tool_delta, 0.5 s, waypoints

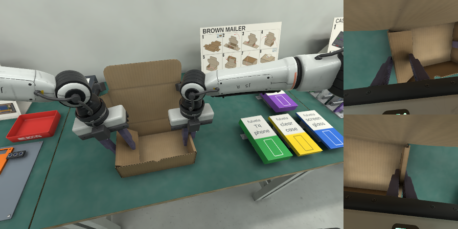R 59 492 313, 2 100 1, 98 -2 20, 9. L -159 455 265, 18 98 4, 96 -18 20, 49. Base. Camera 519, 0 74 67, 100 0 0

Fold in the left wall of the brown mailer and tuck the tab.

R500505510495499500491 L500482523521499501485 B500500500
